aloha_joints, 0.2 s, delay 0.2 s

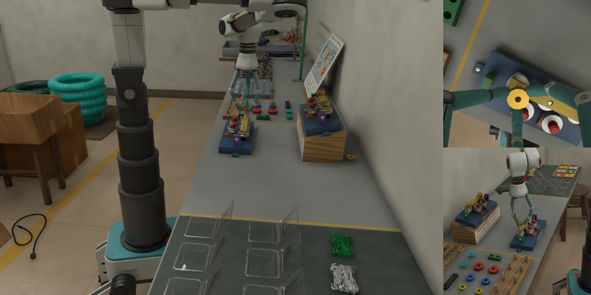R joints 91 11 -111 117 80 -72 -142, 403 98 106, -1 -1 -100, -34 -94 1, 22, tips 0 -17 199, 16 9 199, -15 9 199. Torso joints 397. Base. Camera 102 -1157 544, 15 89 -42, 99 -17 0
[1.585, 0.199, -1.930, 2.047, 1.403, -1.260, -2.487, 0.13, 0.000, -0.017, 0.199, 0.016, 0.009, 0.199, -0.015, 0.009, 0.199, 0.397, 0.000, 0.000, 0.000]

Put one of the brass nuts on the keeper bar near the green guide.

[1.584, 0.202, -1.932, 2.046, 1.401, -1.258, -2.489, 0.04, 0.000, 0.000, 0.193, -0.010, -0.006, 0.187, 0.009, -0.002, 0.189, 0.397, 0.000, 0.000, 0.000]
